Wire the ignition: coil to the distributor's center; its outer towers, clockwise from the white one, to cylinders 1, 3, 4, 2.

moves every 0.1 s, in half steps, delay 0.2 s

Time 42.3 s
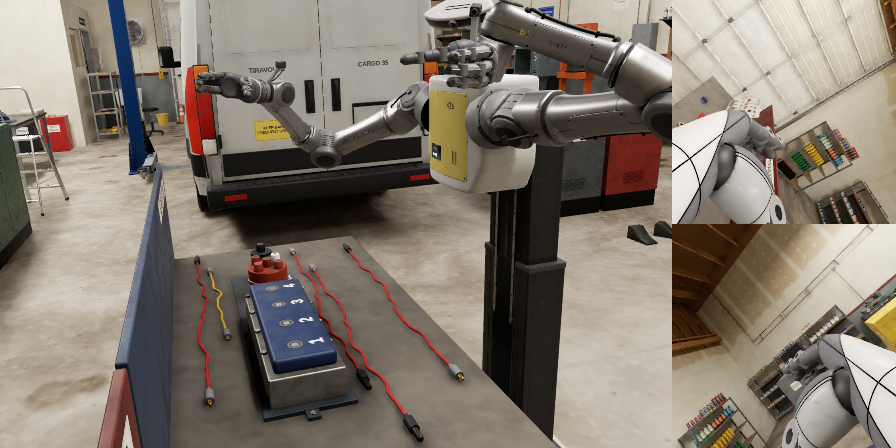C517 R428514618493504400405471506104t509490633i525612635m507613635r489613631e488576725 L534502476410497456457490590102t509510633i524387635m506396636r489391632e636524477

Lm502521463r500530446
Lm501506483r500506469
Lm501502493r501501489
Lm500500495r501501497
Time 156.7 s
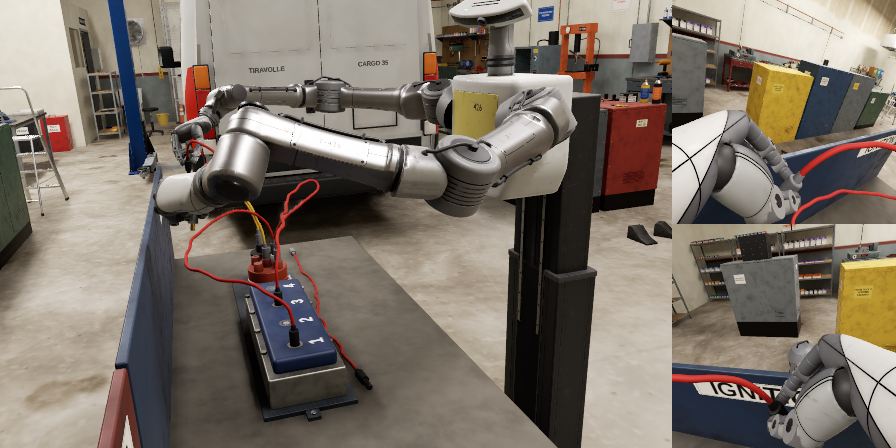C517 R393563637511574434402499482004t516536634i518564636m507548568r489547560e494531712 L433560491494560579599512499004t516464634i519436635m507451567r488453560e546546470

R532478506476510496500t504523491i503477490 L535498591524522500500t498474490i504525490e497538510
R531490510484512497500t504519494i502481493 L537512597516524499500t498470488i504529487e499538512
R531498510490512497500 L537526599510524499500t499466485i502531484e493538515
R531502508494510500500t504519493 L533538597506522498500t500462482i498532483e489538519
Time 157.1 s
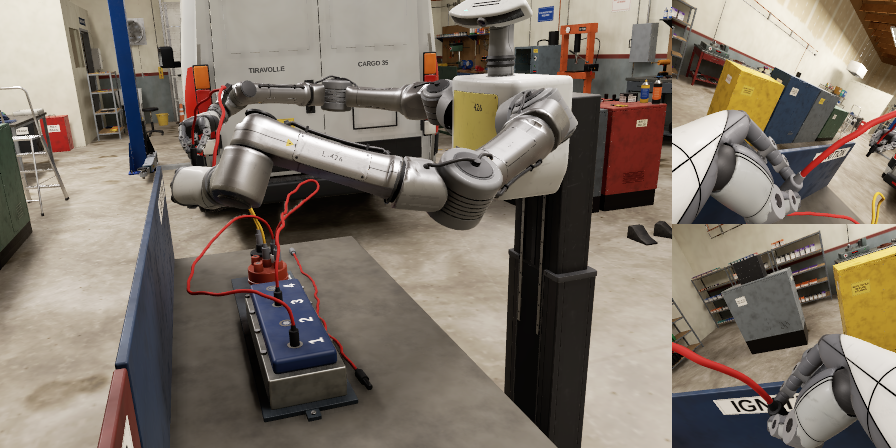C517 R398556638509560420401499488003t516536634i519564636m507548568r489547560e499531719 L439557508506543590598513488003t516463634i524437636m507451567r488453560e547551470

R532502506496510500500 L529546594504522500500t501459479i503536479e484540525
R530504506496510500500 L523554590504520500500t501459479i504537479
R530504504498510500500 L517560588504518500500t499465484i504531484
R526506504498510500500 L512568579502514500500t497473489i503524489m500500499r500499499
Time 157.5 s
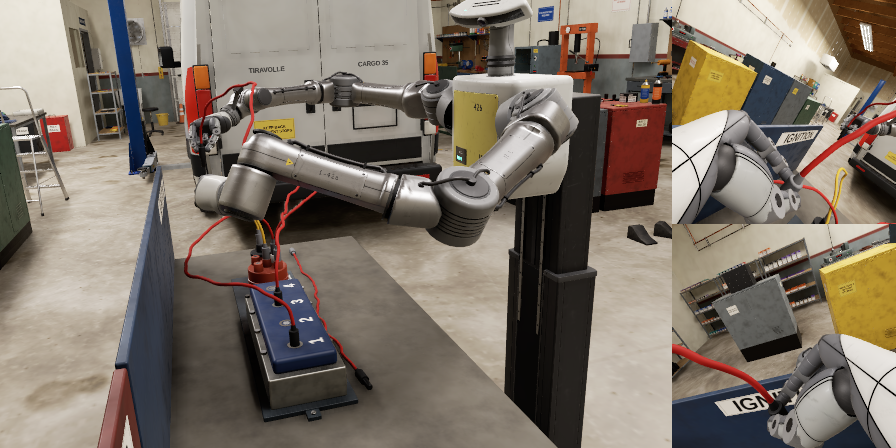C517 R404557640503556417400500497004t516536634i517564636m507548568r489547560e506528726 L445565528520540589595513472003t516463634i519437635m507451567r488453560e547559472

R526504500498510500500 L506570575500512500500t496480493i502518493
R526504500500510500500 L503572572500510500500t495480493
R526504500500510500500e511498509 L501570572500508500500t496477491i504521491m500500501r500501500e472534546
R524506500500510500500e509506509 L501566570500506500500t496473489i503524489r500501501e473528544
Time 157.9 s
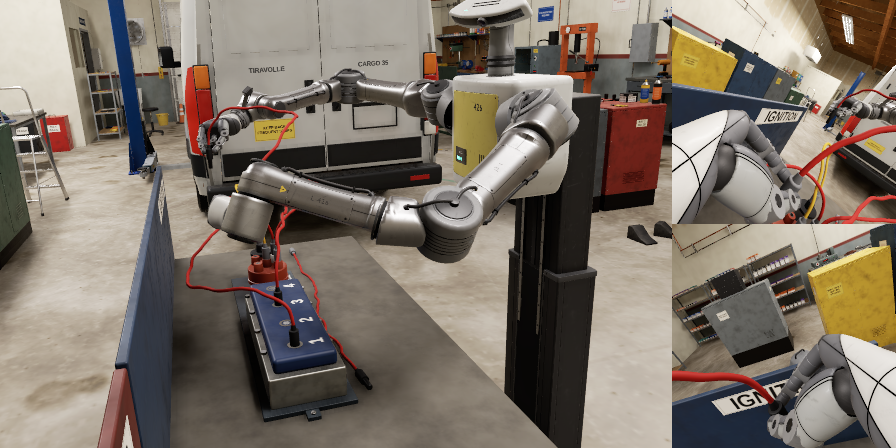C517 R409558641497555417400500504004t516536634i517564636m507548568r489547560e511525731 L447579545529539587592513463004t516464634i518436635m507451566r488452559e543569479

R524504498498510500500e506516506 L499560570500506500500t497469487i504528487
R522504498498510500500t505519494 L497552570t497466485i502530485
R520502498500508500500t505519494 L495544566t499462482i501532483
R518502497500506500500t505519494 L496542558t499459479i505537479
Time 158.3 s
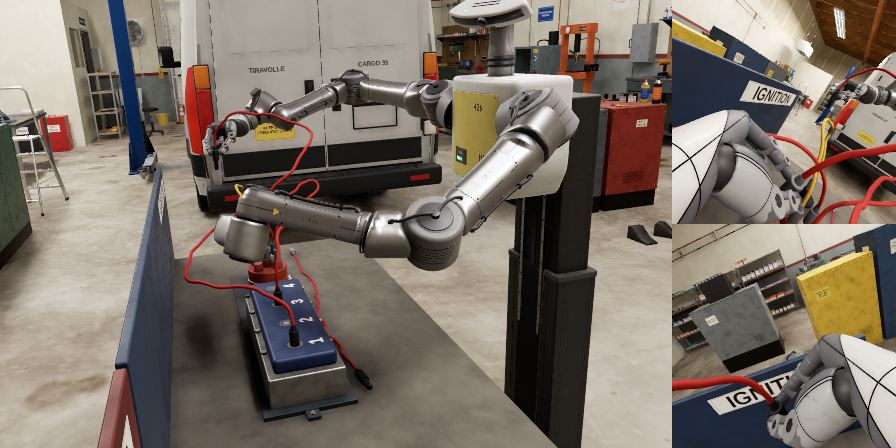C517 R413559641490555417401500512004t516536634i517564636m507548568r489547560e514526734 L447593560534538586590514458004t516464634i520437635m507451567r488453560e539576488

R516500497500506500500t505519493 L496542548500500500500t499459479
R512500497t505520493 L495540534t499459479i506537478
R510500497t506520493 L496536524t499459479
Rt506519493 L499522510t499459479
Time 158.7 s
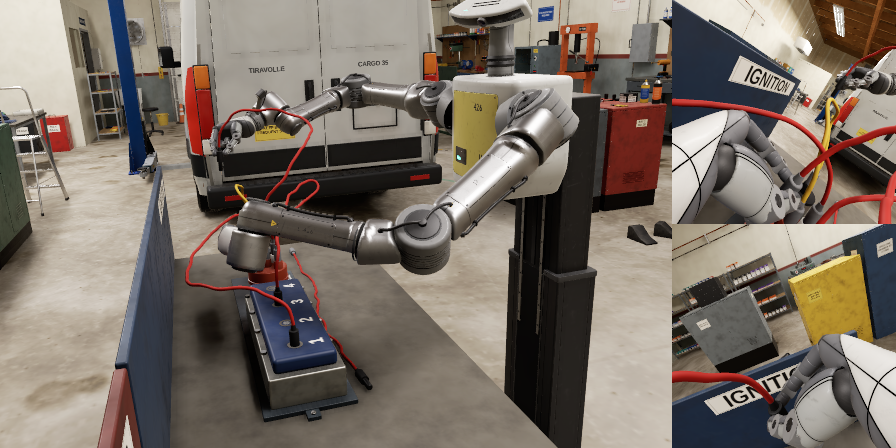C517 R415560641487555418401500516004t516536634i517564636m507548568r489547560e516530736 L445602571535538586590513458003t516463634i518437635m507451567r488453560e535581497

Rt506519493 L502506502t498459479
Rt506519493 Lt497462481i505535480
Rt506519493 Lt495469486i504528486m500500499r500499499
Rt506519494 Lt493477491i502520491
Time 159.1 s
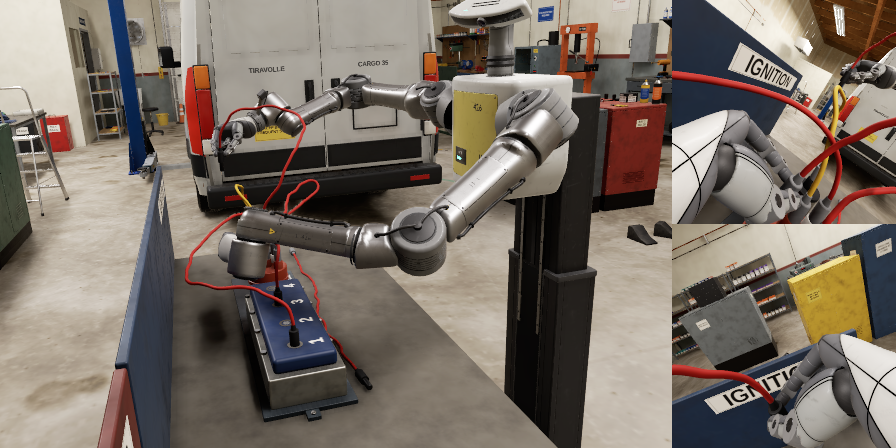C517 R416560641486555418401500517004t516536634i517564636m507548568r489547560e517530736 L444607574534538586590513458003t516463634i518437635m507451567r488453560e534583501

Rt506519494 Lt494480493i502518493
R502498496t506519494 Lt494479492
R504498494t506519493 L504496496t494479492m500500501r500501500
Rt506519493 Lt494479492r500501501
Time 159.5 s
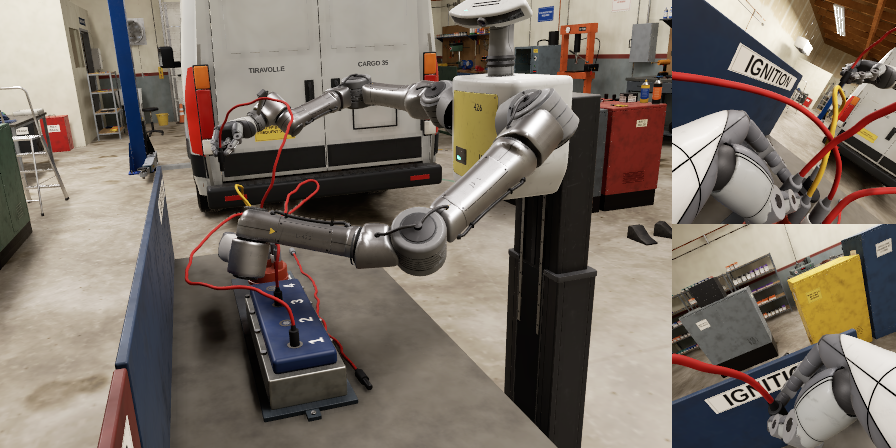C517 R416560641486555418401500517004t516536634i517564636m507548568r489547560e517530736 L444607574534538586590513458004t516464634i517437635m507451566r488453559e534583501

Rt506519493 Lt494479493i502518493
Rt506519493 Lt494479493
Rt506519493 Lt494479493
Rt506519493 Lt494479492
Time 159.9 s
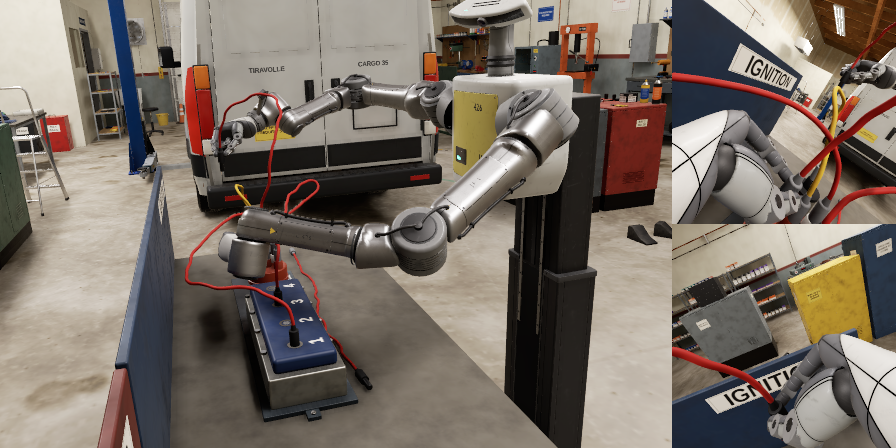C517 R416560640486555418401500517004t516537634i517564636m507548568r489547560e517530736 L444607574534538586590513458004t516464634i518436635m507451567r489453560e534583500

Rt506519494 Lt494479492
Rt506519494 Lt494479492
Rt506519493 Lt494479492
Rt506519493 Lt494479493
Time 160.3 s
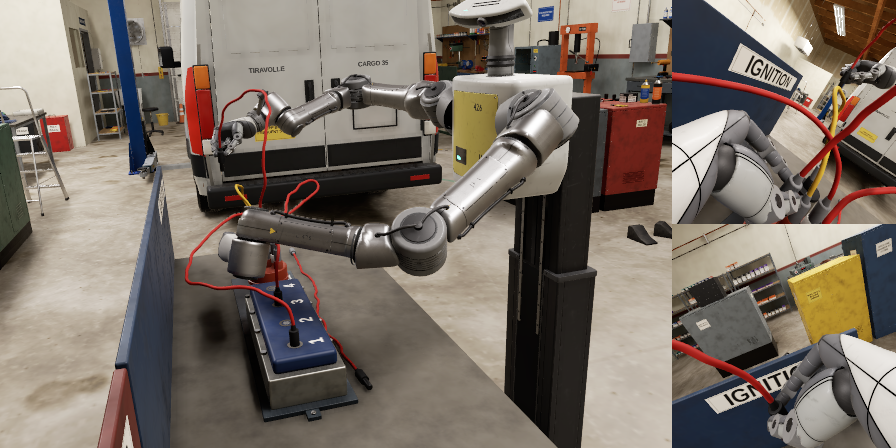C517 R416560641486555418401500517004t516536634i517564636m507548568r489547560e517530736 L444607574534538586590513458004t516464634i518436635m507451567r488453560e534583500

Rt506519493 Lt494479493
Rt506519493 Lt494479493
Rt506519493 Lt494479492
Rt507519493 Lt494479492
